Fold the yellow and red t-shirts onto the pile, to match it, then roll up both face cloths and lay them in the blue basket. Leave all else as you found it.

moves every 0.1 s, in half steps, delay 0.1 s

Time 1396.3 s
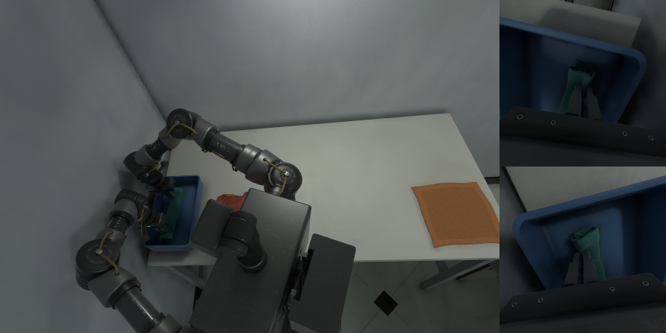C556 R376762389510600499599490496005e423665404 L374762349509600500401509504007e378668292

R490502500501500504500 L492504500
L498502500498500502500
hold
hold
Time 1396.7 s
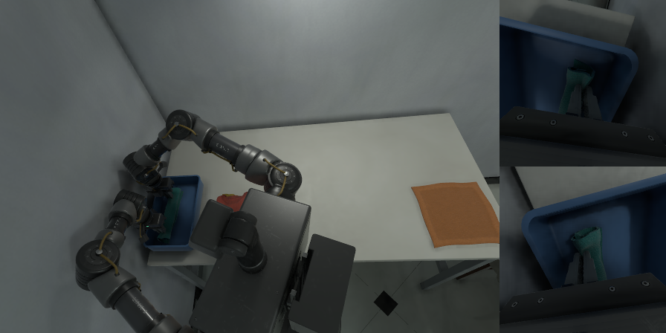C556 R373763389507600500600493496005e423666404 L372762349507600500400507504007e378668292

hold
L498502498
R498502500500500500510 L498504500500500500503
R498502500500500500505 L498504500
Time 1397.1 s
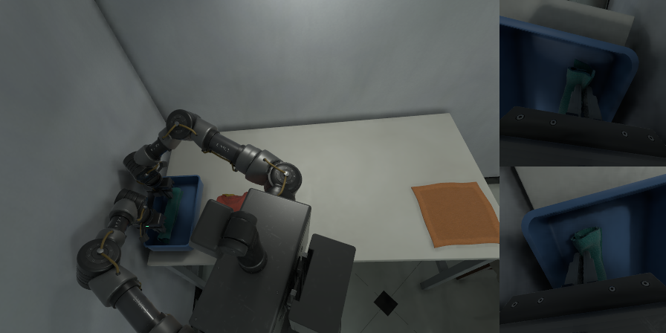C556 R373762389507600500600493496005e423666404 L372762349507600500400507504007e379668293

R498502500500500500509 L498502500500500500507
hold
hold
L500500500
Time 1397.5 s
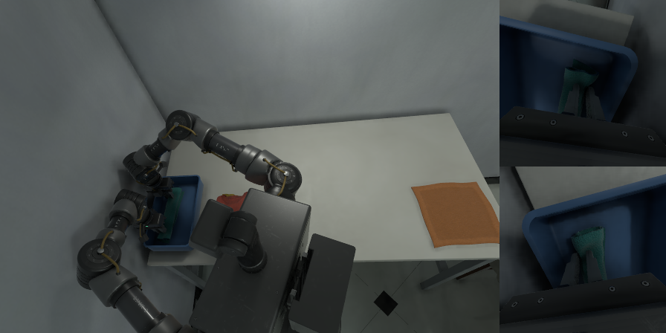C556 R373763389507600500600493496014e422666404 L371763349507600500400507504014e379669293

hold
R498500500
hold
hold
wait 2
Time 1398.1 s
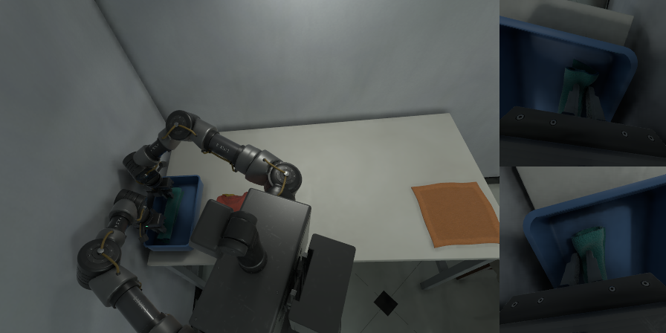C556 R373763389507600500600493496014e422666404 L371763349507600500400507504014e379669293

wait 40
R500500500500500500504 L500500500500500500504
R500500500500500502500 L498500500500500502500
R500498500500500502508 L498500500500500502508
R500496500500500502500 L500498500500500502500
R500496498500500502500 L500496500500500502500
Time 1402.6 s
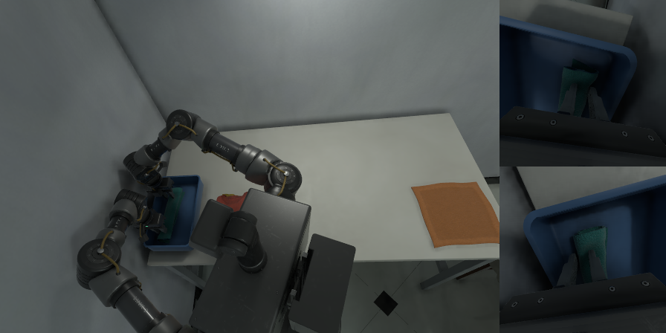C556 R373763389506600500600494496022e423666404 L371763349506600500400506504022e379669293

R500492498501500504500 L500492500501500504500
R500486500499500504504 L500486500501500504504
R500478500 L500480500
R502474500500500502500 L502474500498500502500
